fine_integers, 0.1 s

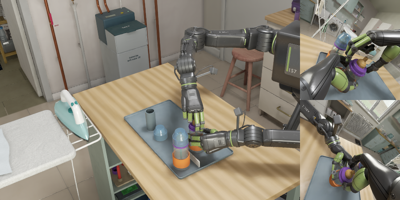R 576 -183 950, 1 1 -100, 62 78 1, 59, tips 15 10 124, 23 84 125, 6 84 125, -10 40 66, -21 39 59. L 576 -186 897, -19 -92 -34, -98 20 -1, 48, tips 16 -12 124, 23 -75 125, 6 -76 126, -10 -43 56, -22 -42 51. Base. Camera 1434 517 1774, -56 -63 -54, -71 70 -8
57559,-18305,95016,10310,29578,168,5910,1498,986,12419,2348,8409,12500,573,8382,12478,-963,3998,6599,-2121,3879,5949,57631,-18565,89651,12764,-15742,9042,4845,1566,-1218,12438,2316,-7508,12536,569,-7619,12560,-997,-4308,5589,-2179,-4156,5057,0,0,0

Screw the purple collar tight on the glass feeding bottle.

57580,-18393,94772,4347,31061,74,5868,1488,1011,12420,2343,8391,12499,575,8363,12475,-965,4071,6601,-2101,3887,6002,57640,-18584,89631,12766,-15730,9026,3391,1883,-5320,11239,2145,-5412,12021,520,-5536,11920,-1009,-4332,5573,-2142,-4158,5054,-9,7,-2
